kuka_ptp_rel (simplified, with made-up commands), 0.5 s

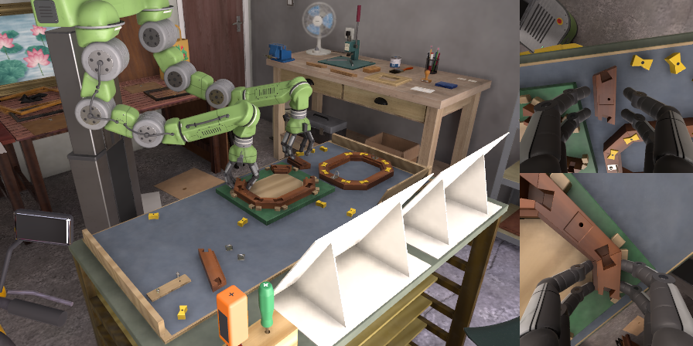R joints -12 -21 75 50 126 141 -49, 454 -114 929, -9 -1 -100, -99 -12 9, 35, tips 18 -25 146, 18 26 146, -18 25 146, -18 -26 146. L joints -5 26 32 45 133 130 1, 621 147 938, 0 0 -100, 74 67 0, 47, tips 18 32 147, 18 -31 147, -18 -31 147, -18 31 147. Torso joints 780. Base. Camera 759 -1353 1633, -17 87 -46, 98 18 -2

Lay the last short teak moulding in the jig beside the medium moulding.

R: PTP_REL {A1 -0.01, A2 0.21, A3 -0.46, A4 0.06, A5 0.26, A6 -0.35, A7 0.26}
R: GRIP(40.3)
R: SET_thumb({thumb_x 0.0, thumb_y -16.6, thumb_z 5.2})
R: SET_index({index_x 0.0, index_y 22.4, index_z 6.6})
R: SET_middle({middle_x 0.0, middle_y 23.4, middle_z 7.1})
R: SET_ring({ring_x 0.0, ring_y -23.0, ring_z 7.2})
L: PTP_REL {A1 0.03, A2 -0.02, A3 -3.24, A4 0.70, A5 2.59, A6 -4.09, A7 4.05}
L: GRIP(46.9)
